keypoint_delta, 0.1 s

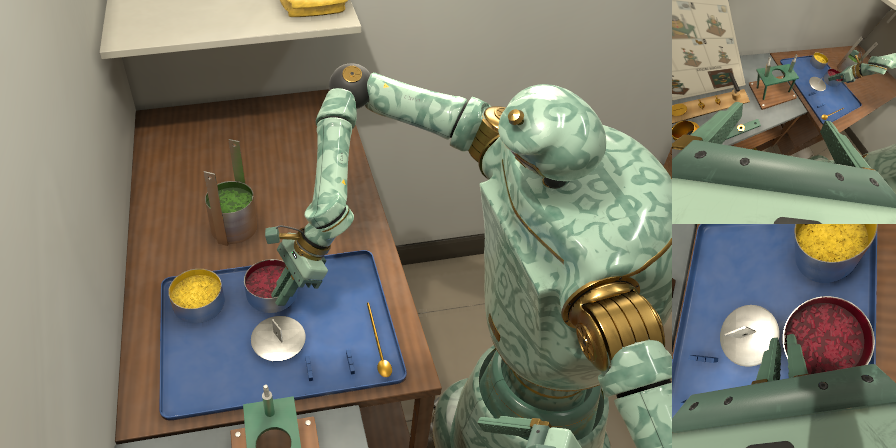R -128 1058 866, -49 84 -25, -45 0 90, 11. L 158 807 386, -72 55 42, 45 -8 89, 110. Base. Camera 1112, -1 70 71, 100 2 0

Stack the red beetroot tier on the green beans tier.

R500500500496500509505500490 L500500500
